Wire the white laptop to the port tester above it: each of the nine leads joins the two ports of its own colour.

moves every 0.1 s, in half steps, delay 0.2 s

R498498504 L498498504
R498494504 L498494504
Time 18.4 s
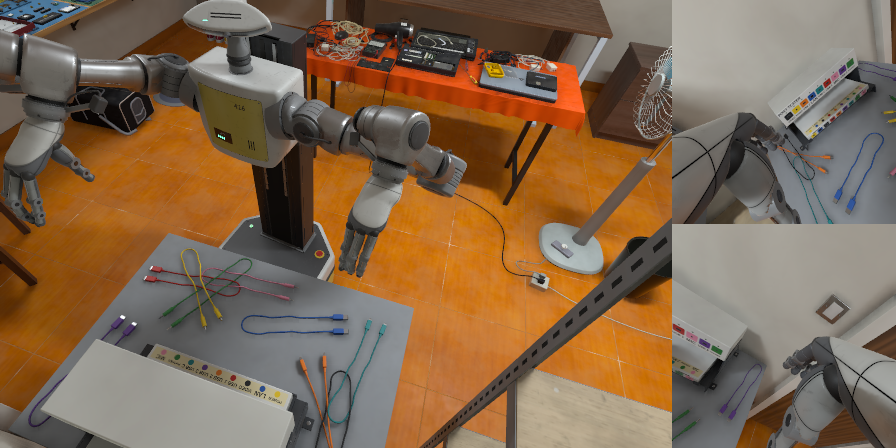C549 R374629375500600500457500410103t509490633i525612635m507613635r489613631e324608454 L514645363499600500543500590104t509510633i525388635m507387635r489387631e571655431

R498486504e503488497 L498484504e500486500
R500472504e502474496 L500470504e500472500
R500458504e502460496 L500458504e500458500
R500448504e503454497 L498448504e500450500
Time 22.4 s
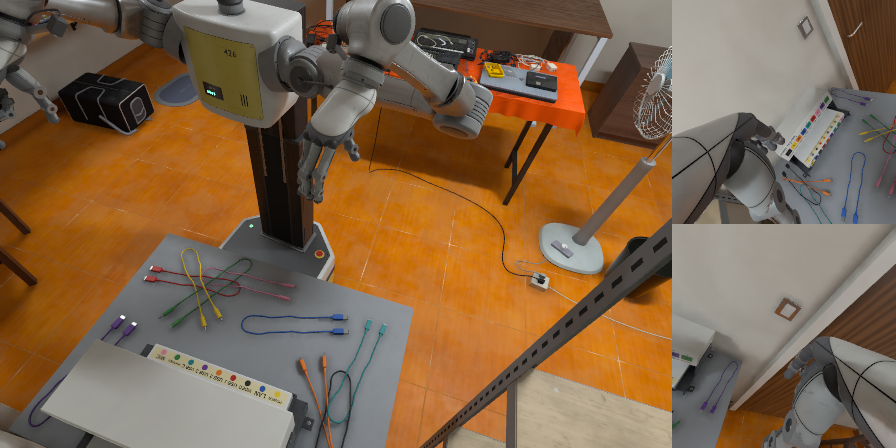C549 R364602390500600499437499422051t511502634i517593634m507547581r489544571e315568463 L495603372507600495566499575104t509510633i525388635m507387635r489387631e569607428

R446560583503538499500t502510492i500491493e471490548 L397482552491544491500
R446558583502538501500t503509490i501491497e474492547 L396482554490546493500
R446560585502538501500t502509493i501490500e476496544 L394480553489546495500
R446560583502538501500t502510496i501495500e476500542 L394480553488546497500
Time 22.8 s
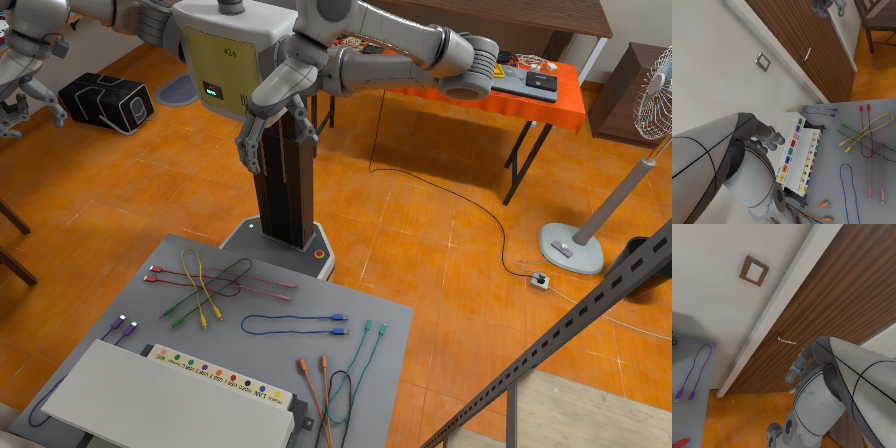C549 R354615406500600499418500442033t513514628i517580623m507547581r489544571e307564475 L475600381513598486586496550104t509510633i525388635m507387635r489387631e566586430

R446560583503538499500t501508499i500495500e480496544 L396480554488544497500
R447562581503538499500t501506500i500497500e478502543 L394482553487546499500
R448560580502538501500t501505500 L395482551487546499500
R450562580502538501500 L398484550488546501500
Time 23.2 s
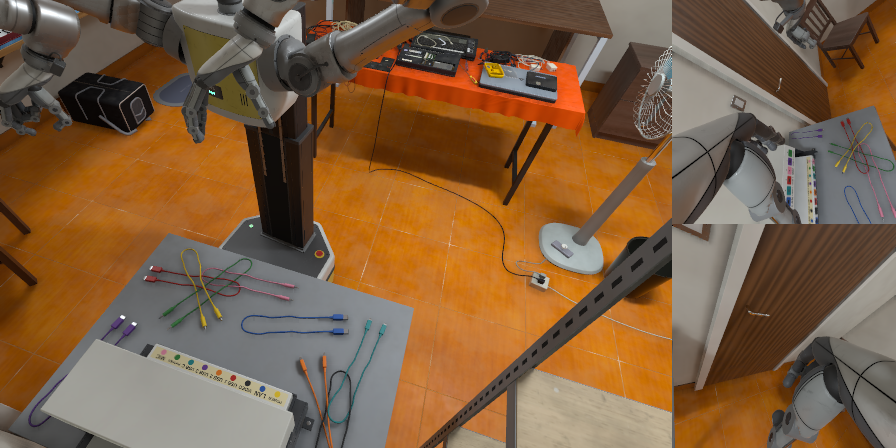C549 R342628423500600499406500466019t515525622i518572624m507547580r489544571e302563485 L453596392511596474598494521104t509510633i525388635m507387635r489387631e554555443

R447560581502538501500t500502499i500497499 L397484552488546501500e434458481
R447560581503538499500t500507498i501492497m500500497r500500498 L399482553488546503500e440478459
R449560582503538499500t500501500i500499500m500500499r500499500 L399482553488546503500e438484452
R449562582502540501500t500500501i500503501m500500501 L400482551487546505500e435488450
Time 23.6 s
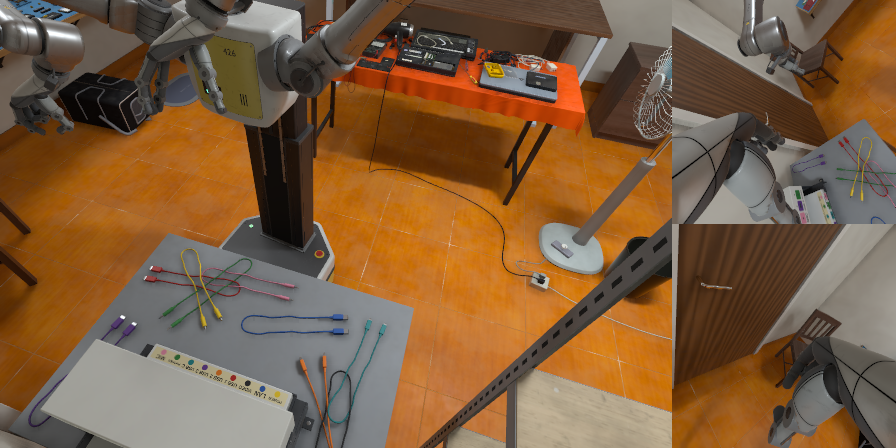C549 R331641439500600499400500492013t516529622i518570623m507547580r489544571e296567495 L432593401503593462599493490104t509510633i525388635m507387635r489387631e540541443

R449560582502538501500r500500501 L402484550487544505500e433494449
R450560580500538500500 L405484549489544506500e431496453
R450560580500538500500 L420484540490538507500e437494465
R451558579502536501500 L442488531493528506500e456504462
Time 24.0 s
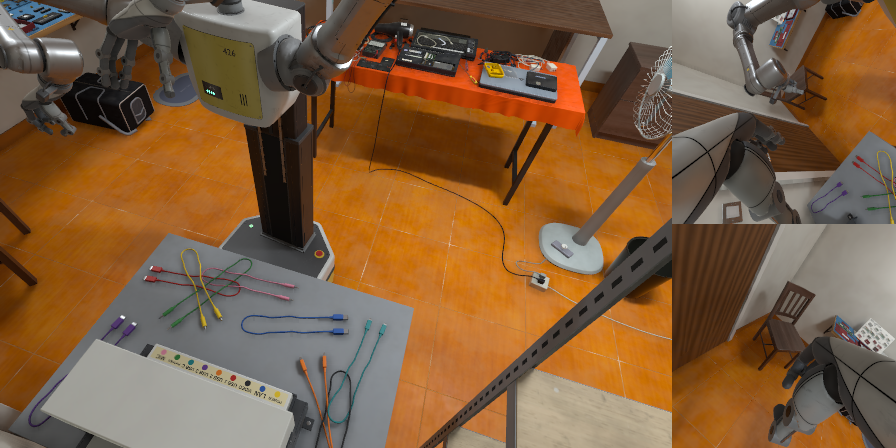C549 R321654456501600500402501520012t516530622i518571624m507547580r489543571e290574506 L411589411489588455591492460104t509510633i525388635m507387635r489387631e526538434

R461546566502530501500 L468492518498516505500e475514462
R475532546502522501500 Le489514475
R488516525502514501500
R498506510
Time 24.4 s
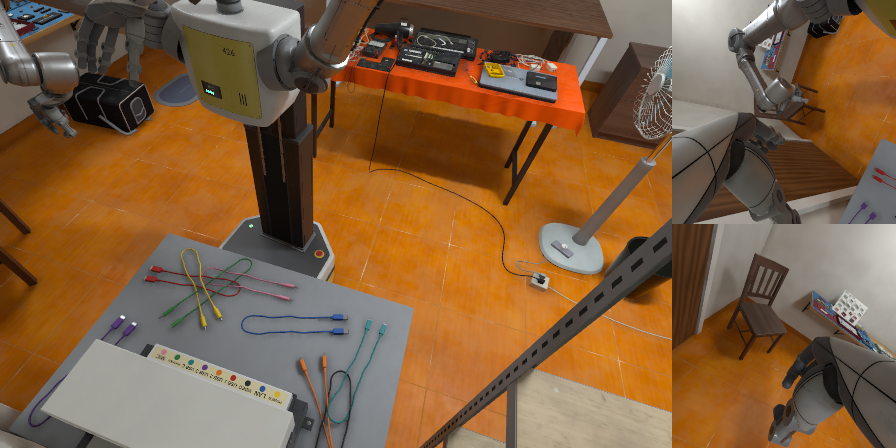C549 R311665471501600499410501543012t516530623i518571624m507547580r489543571e286580519 L399587416478586454584492446104t509510633i525388635m506387635r489387631e517538427

L504498502500500500500
R502498501
hold
hold
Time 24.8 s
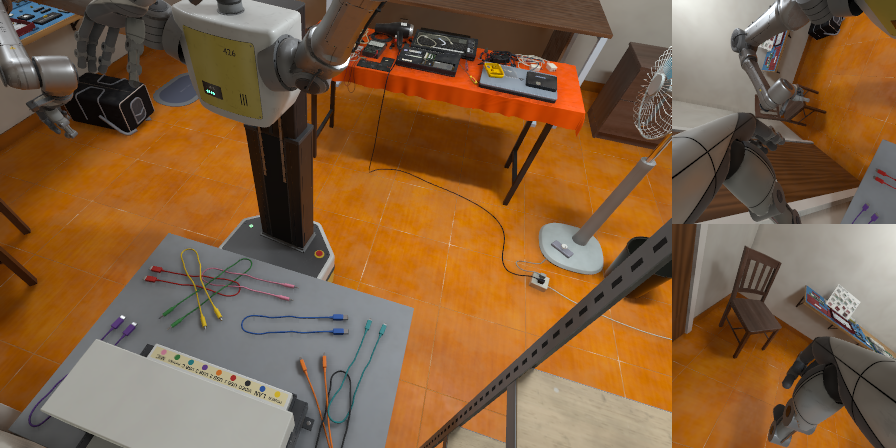C549 R310667473501600500411500546012t516530623i518571624m507547580r489543571e286582521 L399587416478586454584492446104t509510633i525388635m507387635r489387631e517539426

hold
R505496502 L507498503
hold
R504496502
hold
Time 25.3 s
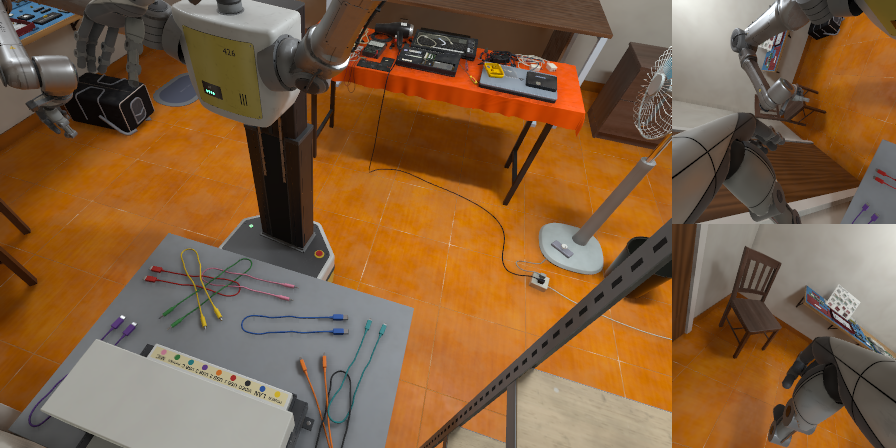C549 R310667473501600500411500546012t516530623i518571624m507547580r489543571e286582521 L399587416478586454584492446104t509510633i525388635m507387635r489387631e517539426

hold
hold
B501505505
B503514512
B505524521
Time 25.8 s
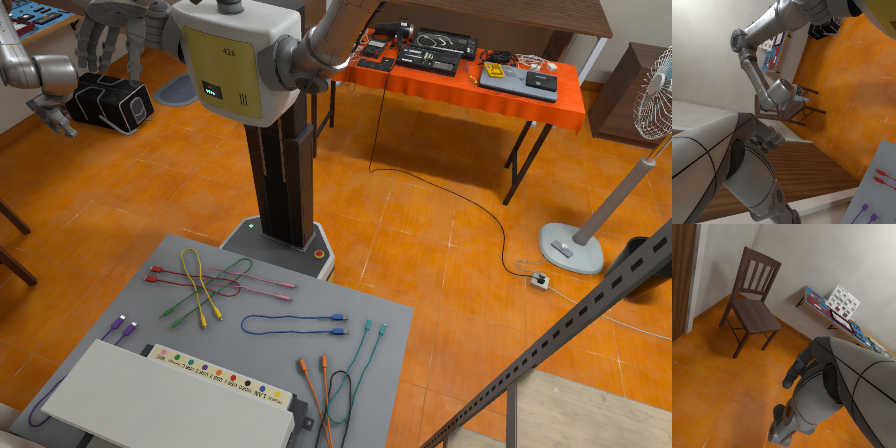C549 R310666473501600500411500546012t516530623i518571624m507547580r489543571e286582522 L399587416478586454584492446104t509510633i525388635m507387635r489387631e517539426

B506533529
B507542537
B509550543
B510557549
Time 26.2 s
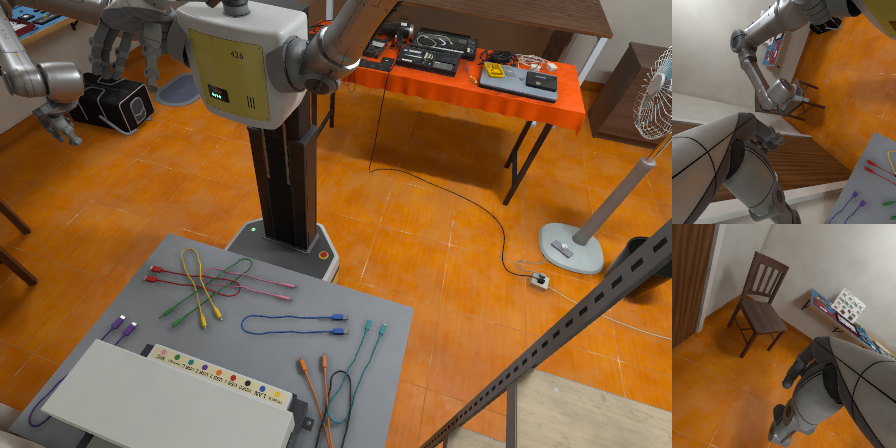C549 R319667461501600500409501541012t516530623i518571624m507547580r489543571e293582507 L411587409481586453586492450104t509510633i525388635m507387635r489387631e530539425

R503498503 B510562554
B510566557
B511570560
B511572562
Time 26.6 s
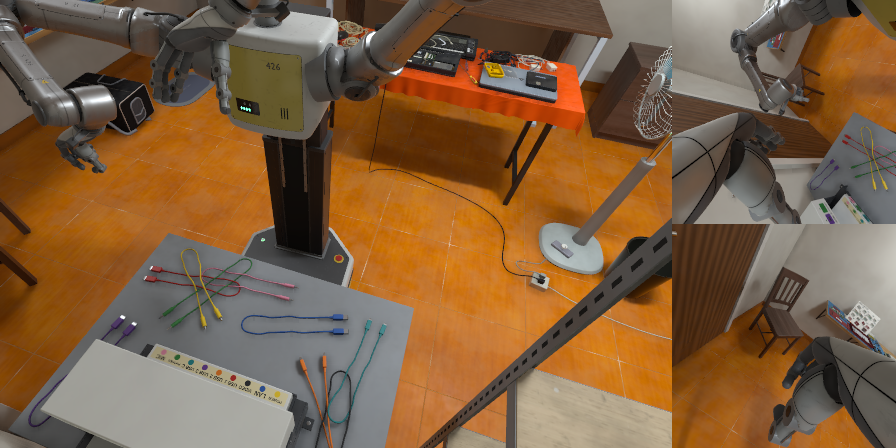C549 R348666432501600500404501529012t516530622i518571624m507547580r489543571e315582475 L446587393487586451592492462104t509510633i525388635m507387635r489387631e561539426

B511572563
B511570562
B511568560
B510566557
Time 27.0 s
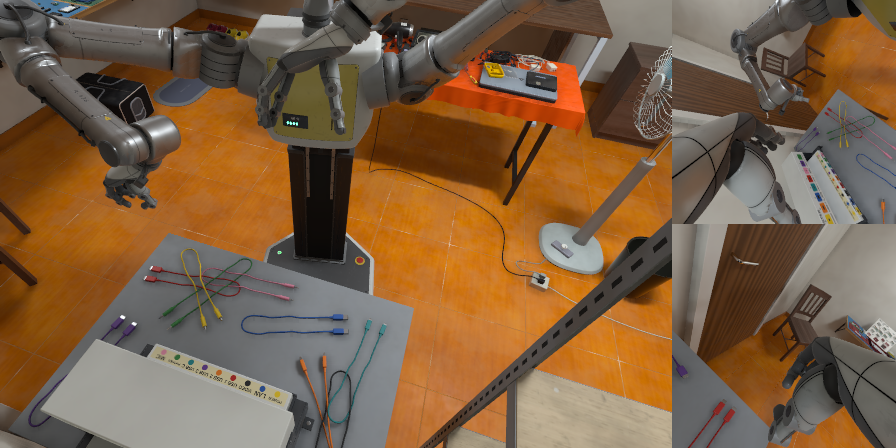C549 R390666401500600501401500511012t516530622i518571624m507547580r489543571e350582438 L494587380496586450598492479104t509510633i525388635m507387635r489387631e600539433

B509560552
B509554547
R498498504498500499500 B508547541
B507539534
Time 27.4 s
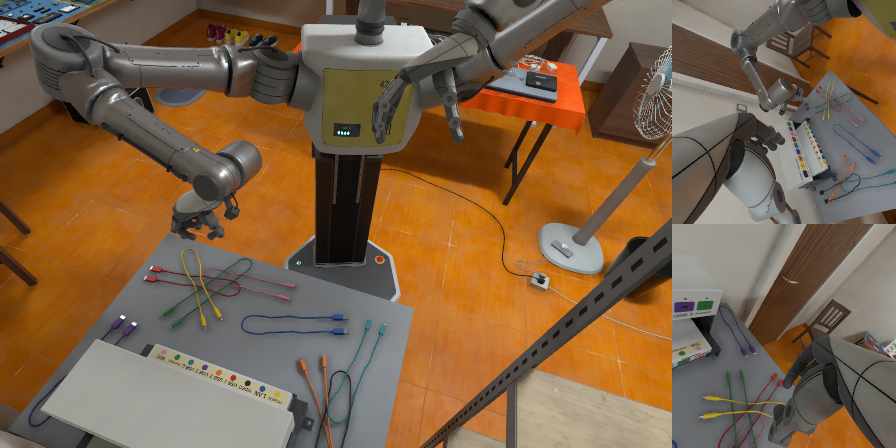C549 R433666380500600501400500495012t516530623i518571624m507547580r489543571e387582410 L539587376504586450600493495104t509510633i525388635m507387635r489387631e635539445

B506530526
B504520518
B502510509
hold
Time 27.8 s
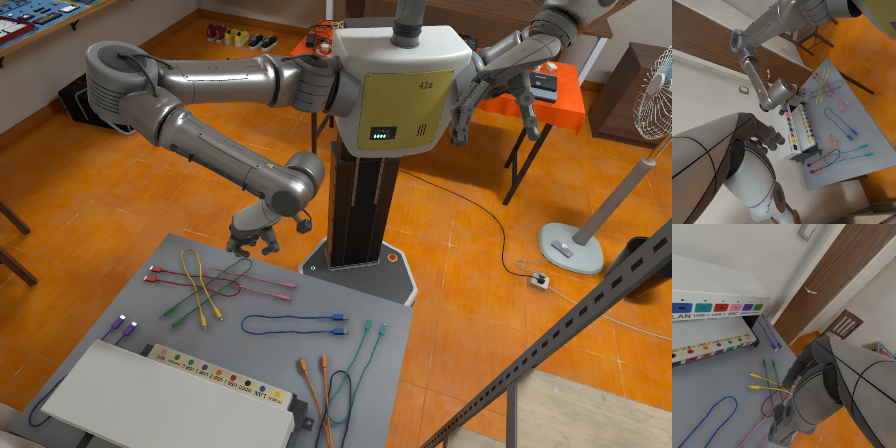C549 R462666370500600500401500485012t516530623i518571624m507547580r489543571e413582395 L568587378509586450600493506104t509510633i525388635m507387635r489387631e655539456

hold
hold
hold
hold
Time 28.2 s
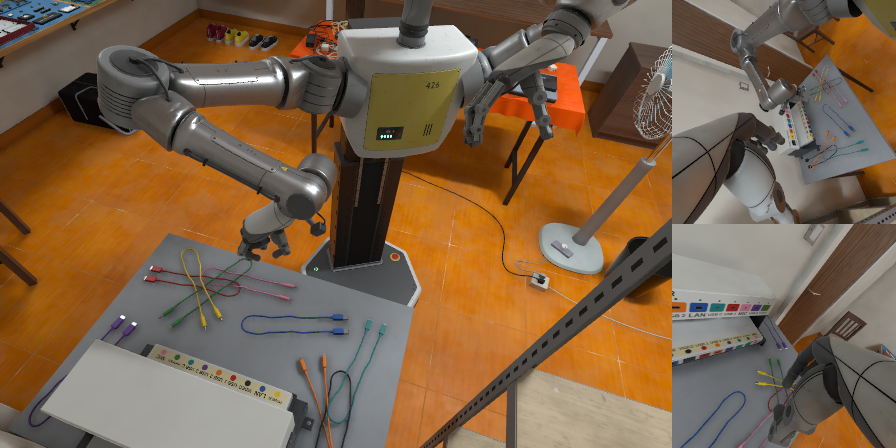C549 R465666369500600500401500483012t516530623i518571624m507547580r489543571e417582393 L571587378510586450599492507104t509510633i525388635m507387635r489387631e658539458

hold
R501498503
hold
hold
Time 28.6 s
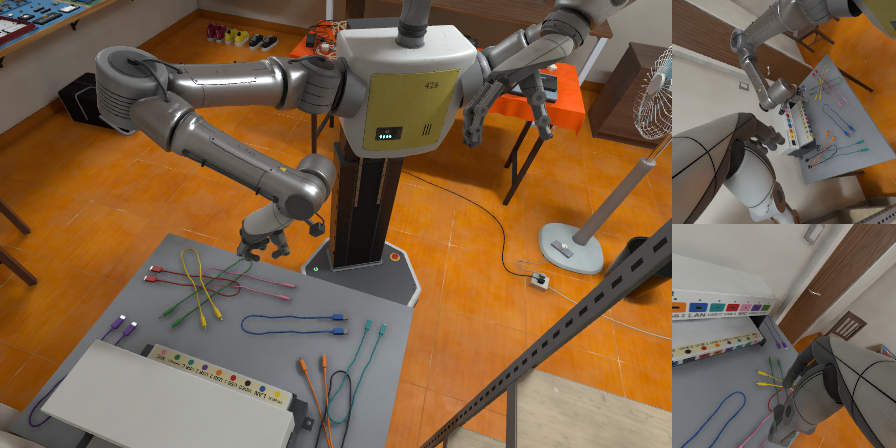C549 R466666369500600500401500483012t516530623i518571624m507547580r489543571e417582393 L571587378510586450599492507104t509510633i525388635m507387635r489387631e658539458

hold
R504482502500498500500t500501500i499499500
R510474502500492500500
R526508501500472500500i500499500
